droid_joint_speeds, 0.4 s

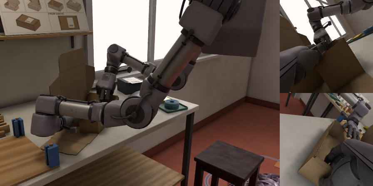R joints 20 -3 93 36 -108 -78, 490 -143 49, 4 1 -100, -2 100 1, 25, tips 15 34 124, 23 73 124, 5 74 123, -12 44 55, -28 40 51. L joints 25 4 65 76 -91 -83, 509 75 16, -6 -59 -81, -10 81 -58, 29, tips 55 -104 74, 30 -143 97, 5 -154 102, -20 -145 97, -44 -121 87. Torso joints 454. Base. Camera 10 912 472, 28 -91 -31, -95 -30 3

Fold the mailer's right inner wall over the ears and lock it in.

[0.00, 0.00, -0.01, -0.01, 0.01, -0.01, 0.94, 0.010, 0.061, -0.040, -0.003, -0.037, -0.010, 0.000, -0.037, -0.011, 0.000, 0.000, 0.000, 0.000, 0.000, 0.000, 0.00, 0.00, 0.00, 0.00, 0.00, 0.00, 0.69, 0.000, 0.000, 0.000, 0.000, 0.000, 0.000, 0.000, 0.000, 0.000, 0.000, 0.000, 0.000, -0.002, -0.010, -0.014, 0.000, 0.000, 0.000, 0.000]
